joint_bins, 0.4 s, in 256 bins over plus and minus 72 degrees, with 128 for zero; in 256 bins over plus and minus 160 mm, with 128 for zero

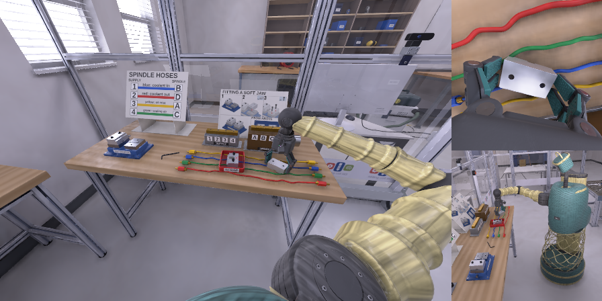R joints 97 113 98 128 97 103 100, 363 -620 23, 0 0 -100, 99 10 0, 96. Torso joints 414. Base. Head -42 34. Camera 116 -60 481, 62 -55 -56, -67 -74 0

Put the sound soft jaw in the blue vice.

128 128 128 128 128 128 128 166 128 128 128 128 128 128
